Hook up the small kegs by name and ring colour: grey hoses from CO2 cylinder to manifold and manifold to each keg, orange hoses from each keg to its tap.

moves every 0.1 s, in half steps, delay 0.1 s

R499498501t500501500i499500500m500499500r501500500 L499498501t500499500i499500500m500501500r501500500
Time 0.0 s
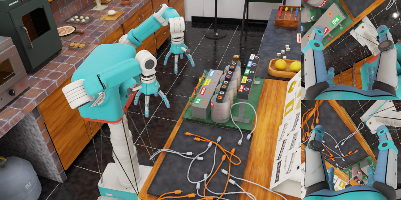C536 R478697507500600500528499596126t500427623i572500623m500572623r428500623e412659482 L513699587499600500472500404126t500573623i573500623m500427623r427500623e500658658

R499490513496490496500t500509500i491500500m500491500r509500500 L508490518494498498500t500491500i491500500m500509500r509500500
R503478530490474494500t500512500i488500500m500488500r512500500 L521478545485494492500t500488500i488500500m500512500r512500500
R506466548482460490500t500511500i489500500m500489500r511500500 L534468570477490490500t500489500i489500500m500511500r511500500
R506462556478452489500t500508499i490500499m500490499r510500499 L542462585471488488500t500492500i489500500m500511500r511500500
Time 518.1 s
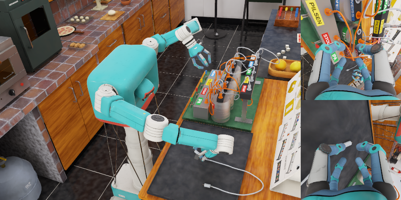C536 R530766499462572559531450581036t500475623i525500623m500525623r475500623e482712485 L551720616550580466586457527036t500525623i525500623m500475623r475500623e544699701

R493512520499502499500 B500500500
R485526541496504499500
R483534546497504500500
R484538542497504500500
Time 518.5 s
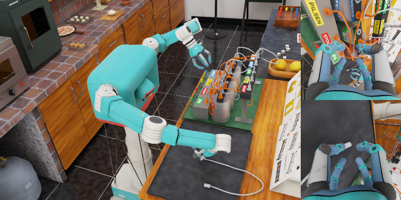C536 R528771506464573558533452581036t500475623i525500623m500525623r475500623e478712481 L551720616550580466586457527036t500525623i525500623m500475623r475500623e544699700

R490530526
R495520509
hold
R500502500
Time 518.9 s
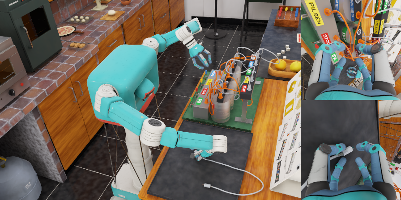C536 R527776509464573558534452581035t500476623i525500623m500525623r475500623e478714481 L551720616550580466586457527036t500525623i525500623m500475623r475500623e544699700

hold
hold
R499502501t500508500i492500500m500491500r509500500
R499506501t500511500i488500500m500487500r512500500
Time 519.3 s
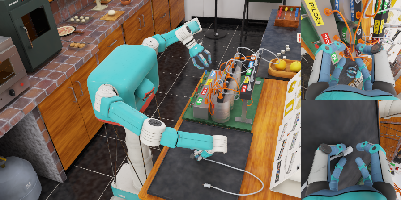C536 R527776509464573558534452581033t500477623i524500623m500524624r477500623e478714481 L551720616550580466586457527036t500525623i525500623m500475623r475500623e544699700

R499508501t500511500i488500500
Rt500513493i479500489m500479488r520500489
R497504500t500524481i466500471m500466470r535500470
Rt500529475i466500464m500466464r540500460
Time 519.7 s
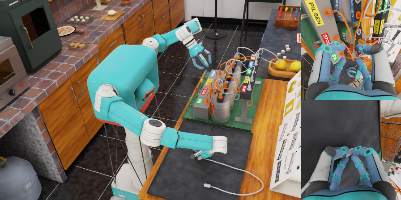C536 R527777509464573558534452581007t500485622i506500618m500505618r486500622e478715481 L551720616550580466586457527036t500525623i525500623m500475623r475500623e544699700

Rt500528477i472500472m500472472r538500463
Rt500531473i470500467m500470468r540500457
Ri470500468
Rr540500458
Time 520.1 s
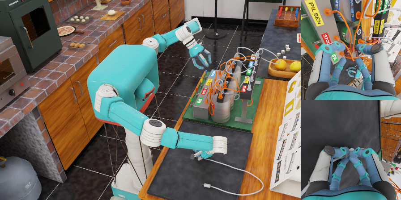C536 R527777509464573558534452581005t500486621i505500617m500504616r486500622e478715481 L551720616550580466586457527036t500525623i525500623m500475623r475500623e544699700

Rt500530474
hold
hold
R501478493 L495500493
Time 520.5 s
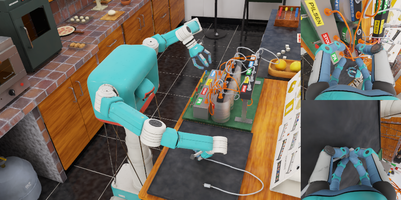C536 R527777509464573558534452581005t500486621i505500617m500504616r486500622e478715481 L551720616550580466586457527036t500525623i525500623m500475623r475500623e544699700

R505450488498500496500 L489502485499502499500
R506422490496496486500t500528477i472500472m500472472r538500462 L486502480
R503408497493492475500t500524483i477500480m500477480r534500471 L485504478499502499500
R499406507488490462500t500522485i479500483m500480483r531500474 L484506475499504499500
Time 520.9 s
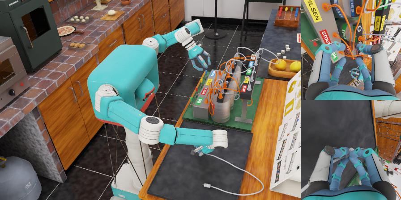C536 R528766507468577556529452583005t500486621i505500617m500504616r486500622e476709479 L549721612550579465586457526036t500525623i525500623m500475623r475500623e546699697

R494410516486488456500 L483506474499504499500
R490412520483484453500 L481506470499504499500
R489414522480482453500 L480508466499504499500
R491414522479482455500 L480508466499504499500
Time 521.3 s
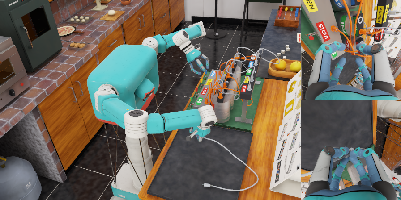C536 R528747510492590543504457590005t500485621i505500617m500504616r486500622e464693471 L546723606550578463587456524036t500525623i525500623m500475623r475500623e549701690

R491416522478482456500 L478508464497504497500
R490416523473482458500 L478510464497504497500
R490416523471482461500 L478508464499504499500
R491416522469480462500 L480508466499504499500
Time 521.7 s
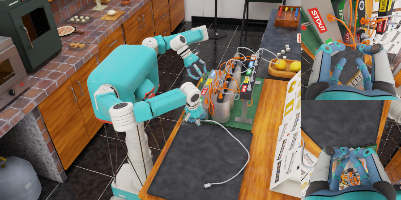C536 R527729515518595526480478595005t500485621i505500617m500504616r486500622e453680469 L541726598550577460587455522036t500525623i525500623m500475623r475500623e552702680

R491416522467480462500e469450510 L478510464497504497500
R491416522465482464500e473450516 L478508464497506497500
R491418522464484465500 L478508464
R491418522461484468500 L480508466499504499500
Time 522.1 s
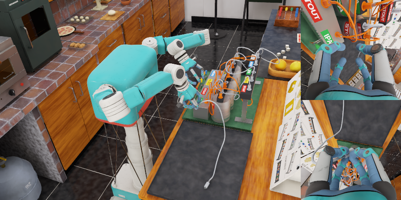C536 R526711519542591506464510593005t500485621i505500617m500504616r486500622e447670472 L537729590549576457587454519036t500525623i525500623m500475623r475500623e553704670

R493416520460484470500 L479508463497504497500
R493410520463486475500 L478510464497504497500
R494404516469490481500 L478510464499504499500
R496412507484494488500 L481508464499504499500
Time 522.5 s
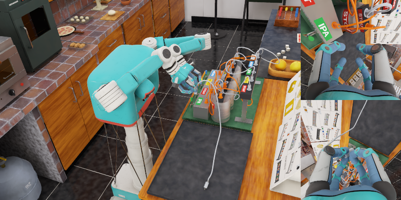C536 R525689523562577486460546579005t500485621i505500617m500504616r486500622e444659478 L532731581549575455587453517036t500525623i525500623m500475623r475500623e553706658

R499424504494498495500e494474519 L479508463497506497500e495500463
R499432501t500523484r532499474e497476519 L478510464
R499438501e500480516 L480508466499504499500
R499446501 L478508464499504499500
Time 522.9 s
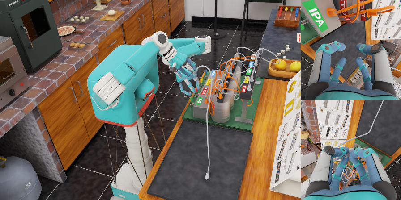C536 R525674523564576484461549578005t500485621i505500617m500504616r486500622e443654482 L528734573549573452587452515036t500525623i525500623m500475623r475500623e552706649

R499450501r532499474 L478510464497504497500
R497456500r532499474 L478510464497504497500
R499460501r532499474 L480508466499506499500
R499466501r532499474 L480506466499506499500
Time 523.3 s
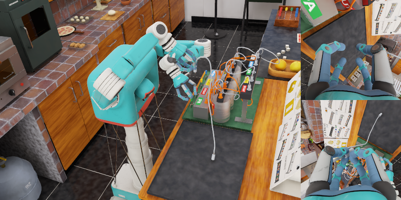C536 R525666523563576484461549578005t500485621i505500617m500504616r486500622e444652484 L524736565548572450586451513036t500525623i525500623m500475623r475500623e551707643

R499472501r532499474 L481508467497504497500
R499476499r532499474 L481508470
R499478499r532498474 L481506473499504499500
R499480501r532498474 L484504475
